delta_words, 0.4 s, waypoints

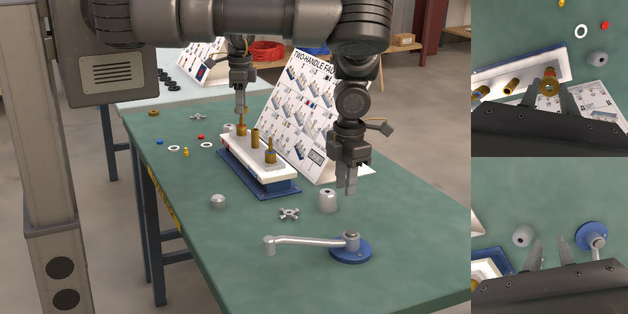R 233 553 1030, 0 100 0, 36 0 -93, 29. L 3 489 1404, 0 100 0, 14 0 99, 37. Base. Camera 1505, -1 42 91, 100 2 0

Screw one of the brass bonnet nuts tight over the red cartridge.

R right 0 L left 1 down 33 away 2 close 10 B500500500
